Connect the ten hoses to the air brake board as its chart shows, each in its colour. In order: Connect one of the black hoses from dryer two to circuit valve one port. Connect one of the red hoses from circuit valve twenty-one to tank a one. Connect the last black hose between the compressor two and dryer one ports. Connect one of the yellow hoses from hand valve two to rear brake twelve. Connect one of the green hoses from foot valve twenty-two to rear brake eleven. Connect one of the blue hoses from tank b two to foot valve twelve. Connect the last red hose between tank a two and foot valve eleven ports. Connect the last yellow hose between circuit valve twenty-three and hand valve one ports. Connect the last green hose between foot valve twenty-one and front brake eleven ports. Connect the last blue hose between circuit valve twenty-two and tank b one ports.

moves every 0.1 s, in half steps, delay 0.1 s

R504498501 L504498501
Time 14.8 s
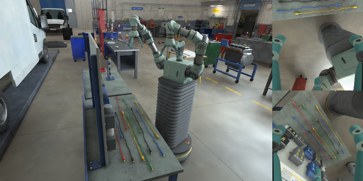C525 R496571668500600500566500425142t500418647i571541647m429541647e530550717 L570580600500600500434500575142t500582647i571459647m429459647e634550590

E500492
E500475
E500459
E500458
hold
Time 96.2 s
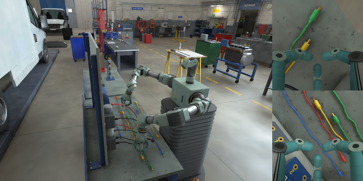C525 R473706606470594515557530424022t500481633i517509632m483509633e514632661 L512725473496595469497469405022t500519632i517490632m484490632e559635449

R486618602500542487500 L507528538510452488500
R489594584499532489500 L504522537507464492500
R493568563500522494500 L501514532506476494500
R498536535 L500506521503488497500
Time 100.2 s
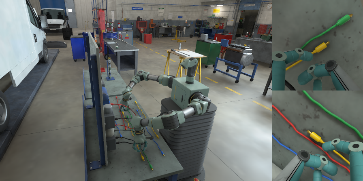C525 R470733627483596521533526409029t500528602i517509632m483509633e517648667 L514733481514596477526474407029t500472602i517490632m484490632e554644454

R500550508497514510500e499530496 L504550499
R501536504e495524490 L504536499
R502518501 L502520499
R502506499 L502508499
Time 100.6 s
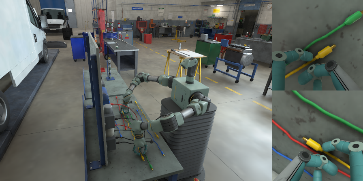C525 R469741628480596521524526406029t500528602i517509632m483509633e517652667 L514741481514596477526474407028t500472603i517490632m484490632e553649455

hold
hold
Ri490494502m510494502
Ri486492498m514492498
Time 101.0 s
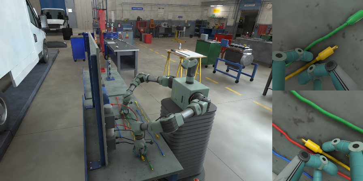C525 R469742628480596521524526406028t500528602i517509633m484509633e517653667 L514743481514596477526474407029t500472602i517490632m484490632e553650455

R502498499i484491493m516491493
Ri482490488m518490487
Ri481493485m520492484
Rm519495485
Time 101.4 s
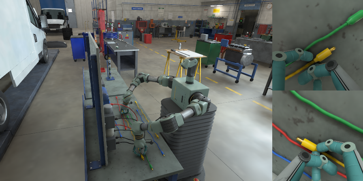C525 R469743628480596521524526406015t500528603i509499633m491499633e517653667 L514743481514596477526474407029t500472603i517490632m484490632e553650455

Ri481498486m519498485
Rm519499486
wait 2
Li488507502m512507502
Li485509496m515509496
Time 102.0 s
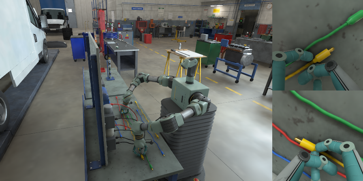C525 R469743628480596521524526406015t500528602i509498632m491498633e517653667 L514743481514596477526474407028t500472602i516490632m484491632e553650455

Li484509493m516509493
Li482509487m518510487
Li481507486m519507485
Lm518505486
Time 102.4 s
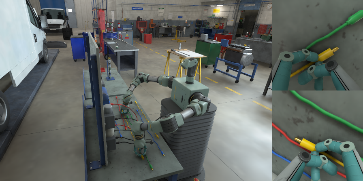C525 R469743628480596521524526406015t500528603i509499633m491498633e517653667 L514743481514596477526474407015t500472603i509500633m491500633e553650455

Li482503488
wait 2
R502486501 L502488499
R502474499 L504476501
R509450498 L507450504
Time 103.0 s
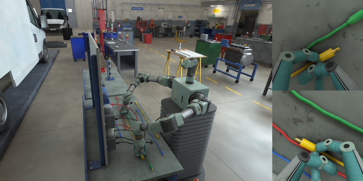C525 R469742628480596521524526406015t500528602i509499633m491499633e517653667 L514742481514596477526474407015t500472602i509500633m491500632e553650455

R517430499 L517430507
R542418506 L539418516
R573418514 L570420525
R609430527 L604432536
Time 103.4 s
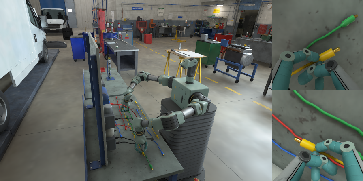C525 R471734628480596521524526406015t500528603i509499632m491498633e519648670 L516733482514596477526474407015t500472602i509500632m491500632e554643453

R631442531500498500500 L627440543
R624448525500490500500e561476562 L625440542499508502500
R596448506499480502500e547478546 L605428538498520506500
R544440474499462504500 L562406531497538510500
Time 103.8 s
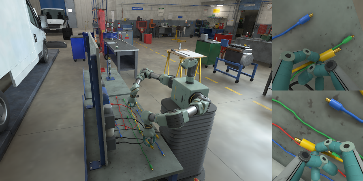C525 R489723632479596521525526407015t500528602i509498632m491498633e529644681 L534723489513596477526474407015t500472603i509501632m491501632e560636448

R496434444498446506500 L519388527498556514500e518404510
R454432419498432508500 L484374526497570516500e520390517
R433432404497426510500 L464370529499576518500e529388515
R424438398495424509500 L455374532501576519500
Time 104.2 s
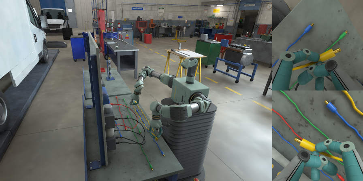C525 R492714626472595513547526416015t500528602i509498632m491498633e530639683 L539707493500597474503474404015t500472602i509501632m491501632e563623448

R430446399495430509500 L454384534502572520500
R445456414496442507500 L460410530502558515500
R461468436496458505500 L468436522503542511500
R480480463497476503500 L481466513502524507500
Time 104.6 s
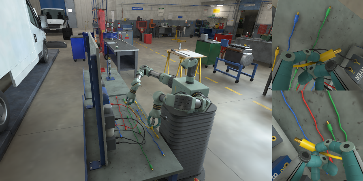C525 R480705610465594499575527439015t500528602i509498632m491498633e524635675 L531688499480595478467473410015t500472603i509501632m491501632e568609450

R491490483 L490482505
R500496494
L502496501
hold
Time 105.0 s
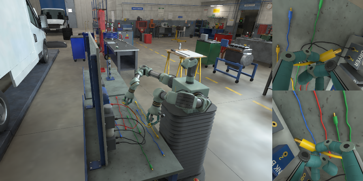C525 R477703605464593494581527447015t500528602i509498632m491498633e523634673 L528684501475595482458472413015t500472602i509501632m491501632e570607450

hold
hold
hold
R504498501 L502500499
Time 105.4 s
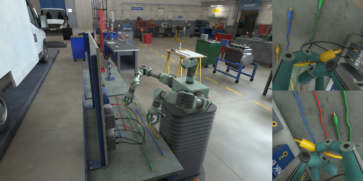C525 R477703605464593493581527447015t500528603i509498632m491498633e523634673 L528684501475595482459472413015t500472602i509501632m491501632e570607450

hold
hold
hold
hold
B500496500
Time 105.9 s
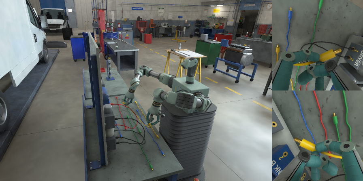C525 R478703605464593493581527447015t500528602i509498632m491498633e523634674 L528684501475595482459472413015t500472602i509501632m491501632e570607450

B500488500
B499478500
L502496509 B499469500
R499500510 B499460500
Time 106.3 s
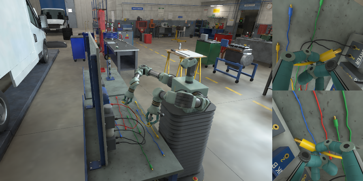C525 R476703609464593494580528447015t500528603i509498632m491498633e522634678 L527685505475595482459473413015t500472602i509501632m491501632e569607454

B499453500
B498446500
B498440500
B498435500
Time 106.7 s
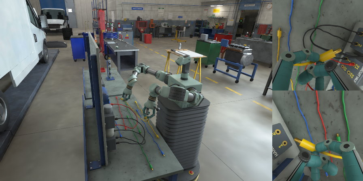C525 R471703629464593494580527447015t500528602i509498632m491498633e517635695 L522684525475595482459472413015t500472603i509501632m491501632e564607471

B498432499
B497430499
B497428500
B498428500
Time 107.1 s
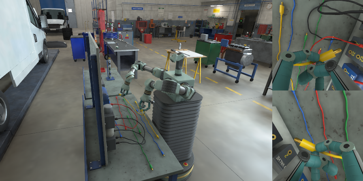C525 R464703656464593494580527447015t500528602i509498632m491498633e510635721 L515684552475595482458472413015t500472602i509501632m491501632e557607498

B498430500
B498433499
B498436500
B498441500
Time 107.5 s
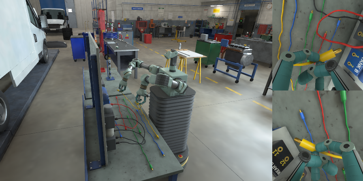C525 R456704684464593493580527447015t500528602i509498632m491498633e503635749 L507684579475595482458472413015t500472603i509501632m491501632e549607525

B498447500
B498454500
B499462500
B499470500
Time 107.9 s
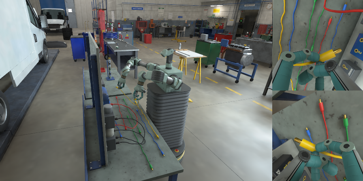C525 R451703704464593493580527447015t500528602i509498632m491498633e497634770 L502684600475595481458472413015t500472602i509501632m491501632e544607546

B500479500
B500489500
hold
hold
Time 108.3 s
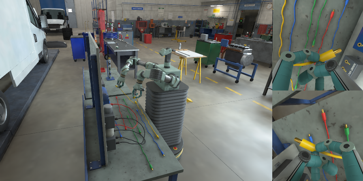C525 R449704711464593493580527447015t500528603i509498632m491498633e494634779 L500684607475595481458472413015t500472602i509501632m491501632e542607555

hold
hold
hold
R501498502
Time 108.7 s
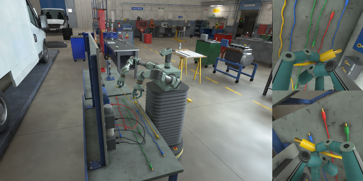C525 R449703710464593494580527447015t500528602i509498632m491498633e495634779 L500684606475595482458472413014t500472603i509501632m491501632e541607555

L502498499
hold
R503496489500496500500 L496504499502504501500
R501498475499490502500 L483512507501510502500
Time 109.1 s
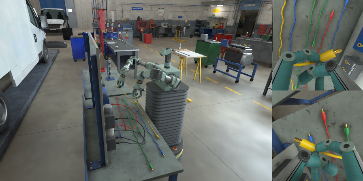C525 R449703711464593494580527447015t500528602i509498632m491498633e495635779 L500684606475595482458472413015t500472602i509501632m491501632e541607555

R495502453498480501500 L457530518503520505500
R489508426497468503500 L426550530504532507500
R479510402494456505500 L397566538505542510500
R470512386494450505500 L375574542507548512500
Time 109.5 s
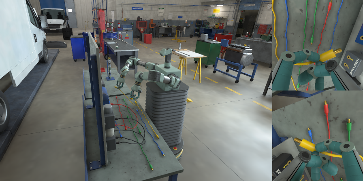C525 R448704703464593488586527456015t500528602i509498632m491498633e492635776 L492690609471595486449472418014t500472603i509501632m491501632e538610556

R459510381493448504500 L362576542509552513500
R454510384493446504500e453512419 L358576541509554513500e443584529
R451510385491446503500 L358576543511554512500e447586532
R455512386491444503500 L361578546511554512500
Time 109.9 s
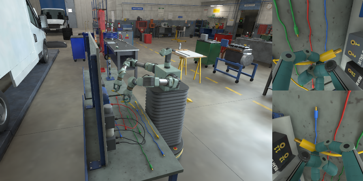C525 R441707684468592475594528482015t500528602i509498632m491498633e484637765 L470702617463593500430472434015t500472602i509501632m491501632e528623560

R457518385491448502500 L366578549511552512500
R461524386493452502500 L373574554512548510500
R465526395493462502500 L389558550510540509500
R472522419496472501500 L414538543508528507500
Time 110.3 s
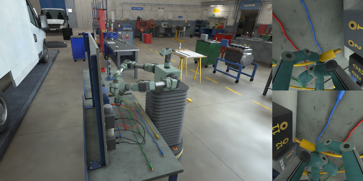C525 R434710665477590463596528509015t500528603i509498632m491498633e478640751 L448715625461591516415472455015t500472602i509501632m491501632e520637567

R481516446498484501500 L443518529505516506500
R492506472 L472504517
hold
hold
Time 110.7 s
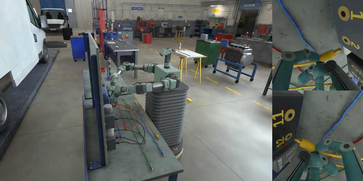C525 R431713656480589460594529517015t500528602i509498632m491498633e475644741 L438719630461590522412471463014t500472603i509501632m491501632e515645575

hold
hold
R497502489 L495504496
R492504479 L485508493
R486508469 L478514491
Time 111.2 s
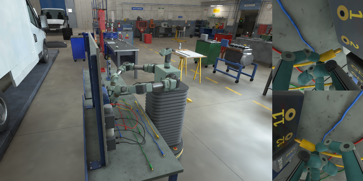C525 R431713656480589460594529517015t500528602i509498632m491498633e475645740 L438719630461589522412471463015t500472602i509501632m491501632e515645575

R485508468 L476514491
R486508471 L476510495
R488504478 L479506500
R488500486 L485502502
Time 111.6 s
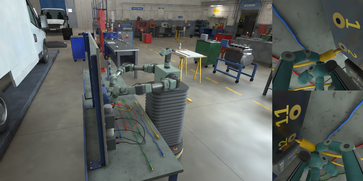C525 R428715651480589460594529517015t500528602i509498632m491498633e474646734 L434722628461589522412471463014t500472603i509501632m491501632e513648577

R490498493 L488500498
hold
L497496497
R498496499
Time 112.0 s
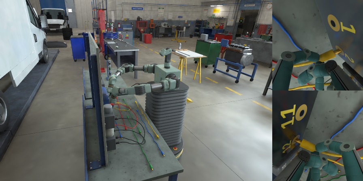C525 R426716649480589460594529517015t500528602i509499633m491499633e474647732 L432723629461589522412471463015t500472602i509501632m491501632e512649580

hold
hold
hold
R499490502497504510500 L502488494498496508500
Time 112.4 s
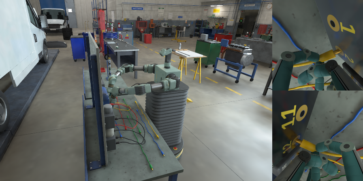C525 R426716649480589460594529517015t500528603i509499633m491499633e474647731 L431723629461589522412471463015t500472602i509501632m491501632e512650580

R498484506495506517500 L504482493495494517500
R495476509492510527500 L502474488492490527500
R491470510491512531500 L496468486491490531500
R482472505492510527500 L484470483494490527500
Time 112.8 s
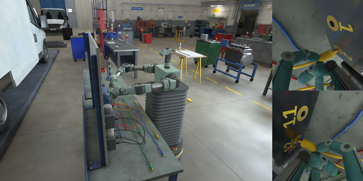C525 R426715649473587459593535515015t500528602i509500633m491501633e474647734 L432721628455587519415465461015t500472603i509500633m491500633e513648578

R469476499494508519500 L473474479496494520500m518506485
R456484493497504511500 L459482475498496512500i482507486
R453490490 L456488474i482508485
R453488490 L454486474i482509486m518509485
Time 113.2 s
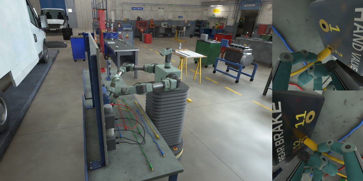C525 R423712650462582458589545509017t500528602i509504634m491505634e474646736 L430719627445582515421455459017t500472602i509494635m491495634e514647576

R454488492 L456486474m519511484
R462492495 L461486476
R466492496 L473490479
R468494497
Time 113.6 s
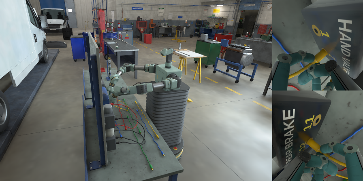C525 R421710650462582458589545509022t500528602i509510635m490511635e474647734 L427717625445582515421455459022t500472603i510490636m490490635e513648578

L474490482
hold
hold
R482498497 L485496487e498490501
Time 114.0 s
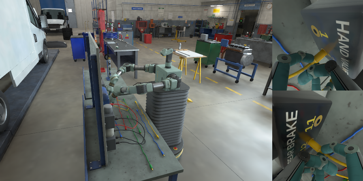C525 R420710650463582458589545509024t500528602i509511635m490513635e474647734 L427717625445582515421455459023t500472602i510488636m490489636e513648578

R494502498 L495500494
R510506501 L508506502
R522508503e503498518 L517508507
R524506503e502496515 L521506506
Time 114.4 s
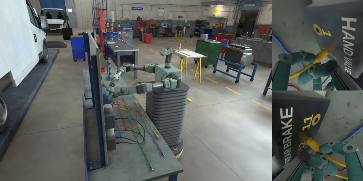C525 R422711650462582458588546509018t500528603i509506634m490507635e474647736 L428718626444582515421454459019t500472603i510493635m490494634e513646577

R522504503e501496511 L519504506
R516500503 L516500503
Ri481497486
Rm519498486
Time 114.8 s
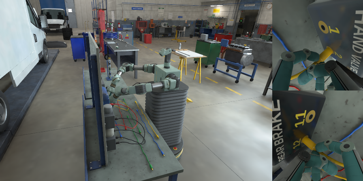C525 R423712650461581457588547508015t500528602i509498633m491499633e474646738 L429719626444581515422453459016t500472603i509501633m489501633e514646576

Ri481499486
hold
hold
Rm519499487 Li517490505m484491504
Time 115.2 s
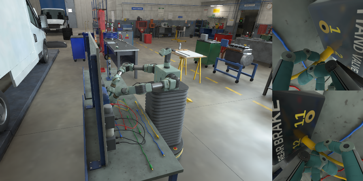C525 R424712650460581457588547508015t500528603i509498633m491499632e474645738 L430719626444581514422453459016t500472602i509502633m489502633e514645575

Li522484511m479483511
Li522481511m479480511
Li509491508m492490508
Li496500504m505500504
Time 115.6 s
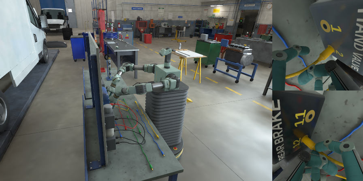C525 R424712650460581457588547508015t500528602i509498633m492499633e475645738 L431719627444581514422453459046t500472603i529485644m471485643e515645575

Li491505502m510505502
Li491504501m509505501
Li494503500m506503500
hold
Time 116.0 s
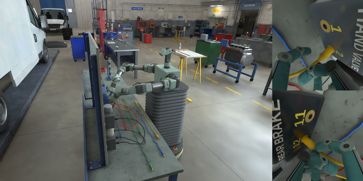C525 R424712650460581457588547508015t500528602i509498633m492499633e475645738 L430719627444581514422453459035t500472602i521489647m479489646e515645575

Li498501500m502500500
hold
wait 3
L506494502
hold
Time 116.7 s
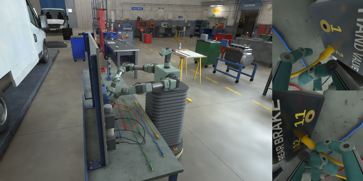C525 R424712650460581457588547508015t500528602i509498633m492499633e475645738 L430719627444581514422453459031t500472602i518490647m481489646e514645575

hold
L504496499
hold
hold
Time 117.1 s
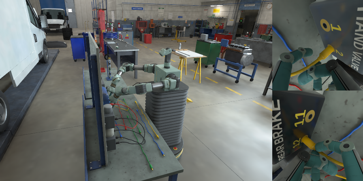C525 R424712650460581457588547508015t500528602i509498633m492499633e475646738 L431719627444581514422453459031t500472603i518490647m481489646e514645575

Ri517510505m483510505
Ri522517511m478516511
Ri522519511m477518511
Ri508509508m491508508
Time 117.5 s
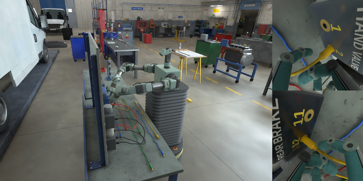C525 R425712650461581457588547508029t500528602i519505638m482506637e475645738 L431719627443581514422453459031t500472602i518490647m481489646e514645575

Ri495500504m504499504
Ri490495502m510495502
Ri491496501m509496501
hold
